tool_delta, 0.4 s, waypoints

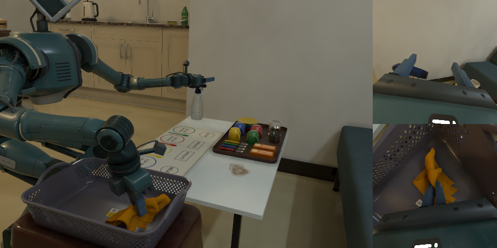R -94 423 640, 20 96 18, 67 0 -74, 6. L 115 284 1694, 72 1 69, 69 1 -72, 88. Base. Camera 543, 1 31 95, 100 -4 0

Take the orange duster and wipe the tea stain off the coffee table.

R497499508501499500499 L500501500500500500500 B500500500
